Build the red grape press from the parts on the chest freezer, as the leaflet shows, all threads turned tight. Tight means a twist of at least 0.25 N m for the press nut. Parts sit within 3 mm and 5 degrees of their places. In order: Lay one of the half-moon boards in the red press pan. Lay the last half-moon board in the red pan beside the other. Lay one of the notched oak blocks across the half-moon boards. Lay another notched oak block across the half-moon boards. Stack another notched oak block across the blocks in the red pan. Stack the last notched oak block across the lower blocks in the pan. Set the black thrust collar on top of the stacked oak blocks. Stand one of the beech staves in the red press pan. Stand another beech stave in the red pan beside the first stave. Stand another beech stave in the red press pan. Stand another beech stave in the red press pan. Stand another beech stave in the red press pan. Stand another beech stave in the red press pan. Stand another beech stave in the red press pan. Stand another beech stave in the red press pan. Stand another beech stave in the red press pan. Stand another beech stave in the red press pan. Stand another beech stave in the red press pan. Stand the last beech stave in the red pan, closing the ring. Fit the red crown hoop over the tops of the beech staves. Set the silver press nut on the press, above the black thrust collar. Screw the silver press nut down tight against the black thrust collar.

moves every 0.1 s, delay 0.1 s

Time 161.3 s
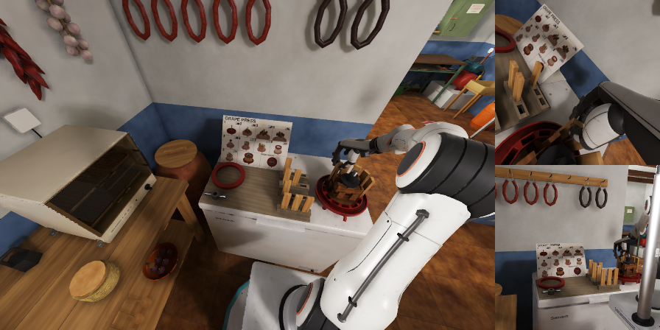C546 R615654395497600502469497595009t521552676i533582678m508582677r486561579l469559572e574549290 E512546

R499505499
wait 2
Rt502514495i499492497m500494497
R500501498t500505499i500497499m500498499
Rt500499500i500501500m500501500
Rt500499500m500501500
Rt500499500i500502500m500502500
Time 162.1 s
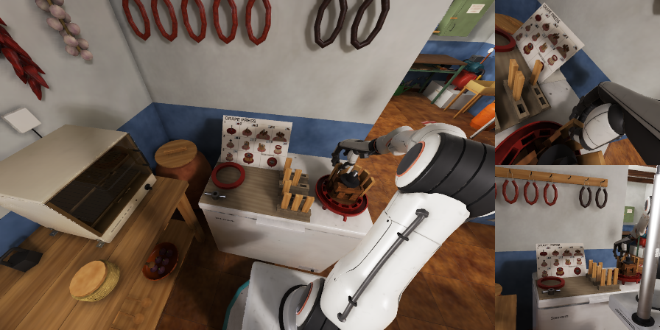C546 R615655396497600502470497595011t521551676i534582678m509583677r486561579l469559572e574549291 E512546

R499499499t500498500i500502500m500502500
R499490499t500494500i500506500m500506500r500499502l500499502
R497479500t500488500i500511500m500511500r500496504
R489467502500503500500i500511500r500498509l500499506
R477462505500506500500t501493500r500499506l502496506
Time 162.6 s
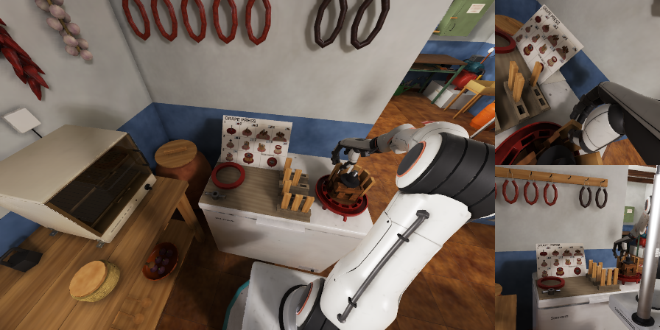C546 R615652396497600502469497595024t521544676i533589678m509590677r486559581l469558573e573548290 E512546

R460469511500510500500m500502500r500500504l501498508
R446482515499513499500r500500503
R440497517499514499500l500501504
R440505516500514499500r500500503
R445510514500513499500r500500503l501500502
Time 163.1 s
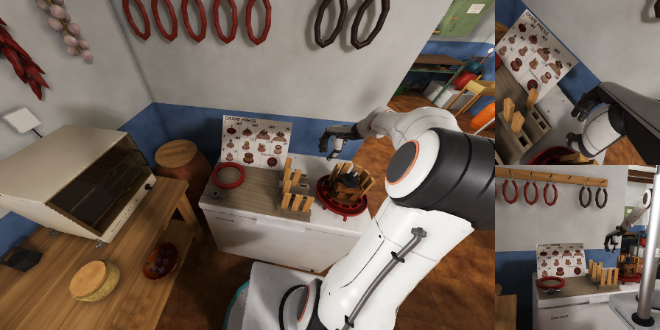C546 R593640402498600501489499599038t522537676i533596678m509596677r486558590l469556583e559541283 E512546

R451511513501512499500r500500503
R457512512501510500500
R459513511500510500500
R461514511500510500500
R467515509500508500500
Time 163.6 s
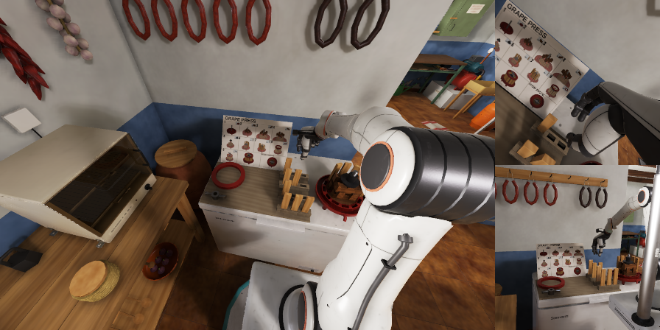C546 R567647409499600500512500599038t522537676i533596678m509596677r486558593l470556585e550540283 E512546

R477515505500505500500
R488511502501503500500
R495505500
hold
hold
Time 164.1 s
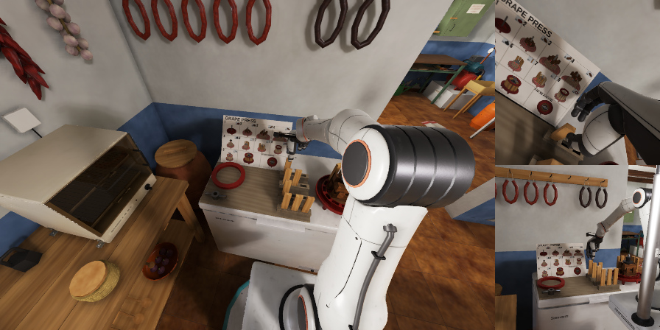C546 R557654413500600500521500598038t522537676i533596678m509596677r486558593l470556585e547541287 E512546

hold
hold
R501499498
R502499498
R502499498
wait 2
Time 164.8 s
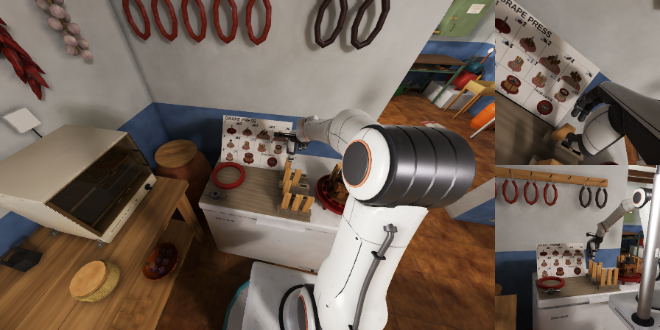C546 R557654412500600500520500598038t522537676i533596678m509596677r486558593l470556585e547541287 E512546

R501506499499500500500t500502500i500498500m500498500
R501514499t500507500i500493500m500492500
R500519499t500511500i500489500m500489500
R500518499t500510500i500489500m500489500
R500513499t500510500i500490500m500496500
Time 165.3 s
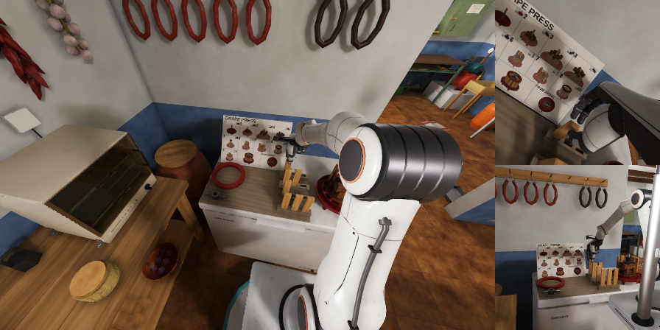C546 R557660412500600499520501598021t522545676i534588678m509587678r486558593l470556585e547543290 E512546

R500507498t500502500i500495500m500496500
Rt500503500i500497500m500496500
Rt501510497i499495498m499495498r500500499l500500498
Rt502523492i498490496m499491496r500500496l500500496
R501500499t503528489i497487495m499489494l501500496
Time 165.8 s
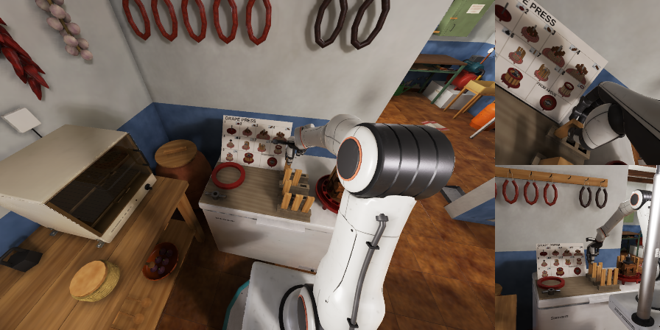C546 R557663412500600499520501598010t522550676i534581678m509582678r486558593l470556584e547543292 E512546

Rt502524491i498489496m500490495r500500496l501501496
Ri498487495m500489495r500500496l501501496
Ri498487496r500500496
Rt502522492i498488496r500501496l500501497
Rt502521493m499490496r500501496l500501497
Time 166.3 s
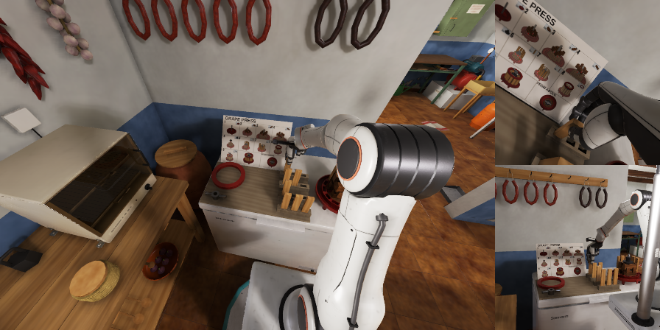C546 R557663412500600499521501598008t522552676i534581678m510582677r486557586l470557578e547543292 E512546

R500499499t502520493i498489496r499501496l500501497
Rt502519493i498490496m499491496r499501496l500501497
hold
R500498499t502517494i498491497m499492496r500502498l500501498
R500490499t502518494
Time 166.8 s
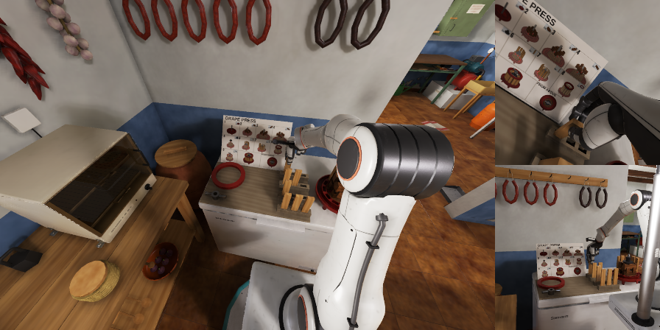C546 R557663412500600499521501598009t522551676i534581678m509582677r486559580l469559573e547544292 E512546

R501479499r500502499
R502467498500502500500
R504461497500505500500
R510468494500512500500
R516480491500520500500
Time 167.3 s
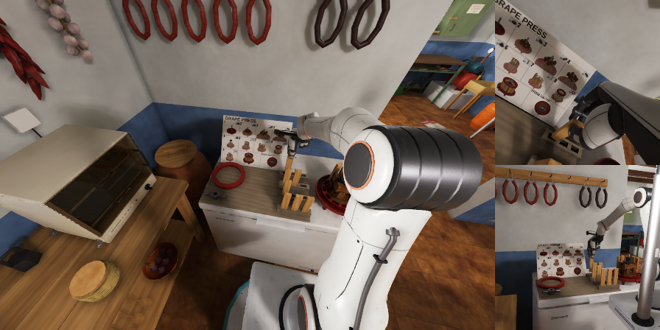C546 R558649412500600500526500597009t522551676i534581678m509582677r486561579l469559572e547541286 E512546

R521490488500527500500
R524495487500530500500
R526497487500532499500
R528498486499534499500
R528498485499535499500
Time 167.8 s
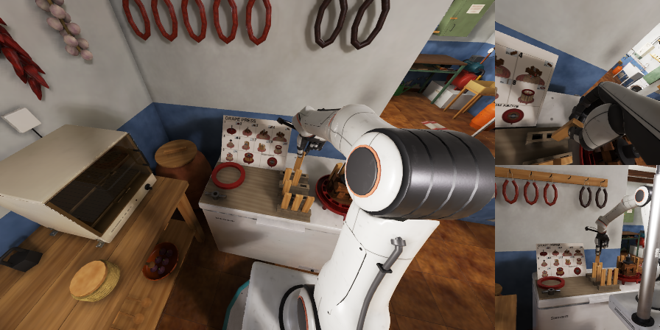C546 R571645406499600501572500569009t522551676i534581678m509582677r486561579l469559572e545540283 E512546

R528498486499535499500
R528498486499535498500
R529498485499536498500
R528499485499535499500
R528499485499534499500
